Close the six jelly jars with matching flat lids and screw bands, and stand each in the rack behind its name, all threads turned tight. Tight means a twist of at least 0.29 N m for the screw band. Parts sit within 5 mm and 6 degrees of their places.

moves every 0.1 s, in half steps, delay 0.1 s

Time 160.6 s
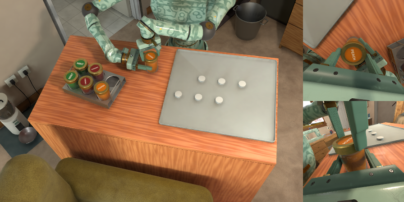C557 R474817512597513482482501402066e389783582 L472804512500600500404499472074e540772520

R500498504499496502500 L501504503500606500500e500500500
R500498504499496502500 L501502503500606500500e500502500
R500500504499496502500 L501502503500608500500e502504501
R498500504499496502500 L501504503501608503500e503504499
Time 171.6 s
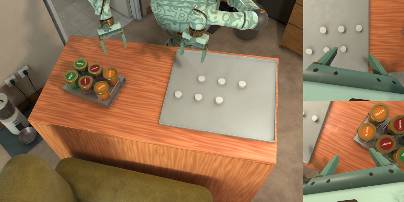C557 R430788511516590460407500464094e387742598 L523784490488597477412500547095e596755516

hold
hold
hold
hold
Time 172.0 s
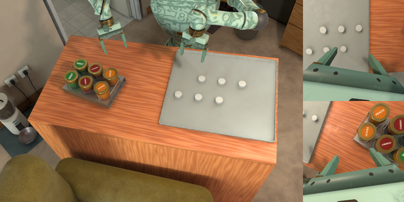C557 R430788511516591461407501464094e387742598 L523784490488597477412500547095e596755516

hold
hold
hold
hold
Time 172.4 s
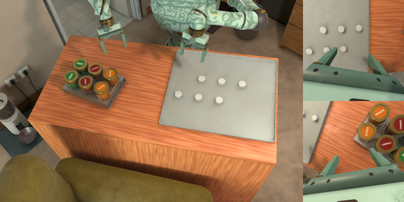C557 R430788511516591461407501464094e387742598 L523784490488597477412500547095e596755516

done
